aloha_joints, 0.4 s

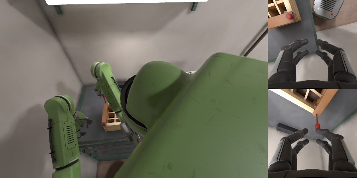R joints 28 -21 67 86 121 146 31, 452 -400 245, 30 -17 -94, 47 88 0, 19, tips 18 -19 146, 18 17 145, -18 19 146, -18 -19 147. L joints -45 6 63 46 116 152 87, 421 -144 200, 0 0 -100, -27 96 0, 22, tips 18 19 146, 18 -19 147, -18 -19 146, -18 18 146. Torso joints 847. Base. Head -64 49. Camera 66 -71 810, 28 -58 -76, -90 -44 0
[-0.788, 0.109, 1.092, 0.794, 2.028, 2.656, 1.525, 0.18, 0.018, 0.019, 0.146, 0.018, -0.019, 0.147, -0.018, -0.019, 0.146, -0.018, 0.018, 0.146, 0.496, -0.374, 1.171, 1.507, 2.119, 2.546, 0.544, 0.15, 0.018, -0.019, 0.146, 0.018, 0.017, 0.145, -0.018, 0.019, 0.146, -0.018, -0.019, 0.147, 0.847, 0.000, 0.000, 0.000, -1.117, 0.862]

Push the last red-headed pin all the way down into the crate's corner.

[-0.788, 0.111, 1.091, 0.793, 2.028, 2.656, 1.525, 0.17, 0.018, 0.019, 0.147, 0.018, -0.020, 0.147, -0.018, -0.019, 0.146, -0.018, 0.019, 0.147, 0.494, -0.361, 1.037, 1.577, 2.202, 2.432, 0.630, 0.18, 0.018, -0.019, 0.146, 0.018, 0.021, 0.147, -0.018, 0.019, 0.146, -0.018, -0.019, 0.147, 0.846, 0.000, 0.000, 0.000, -1.116, 0.862]
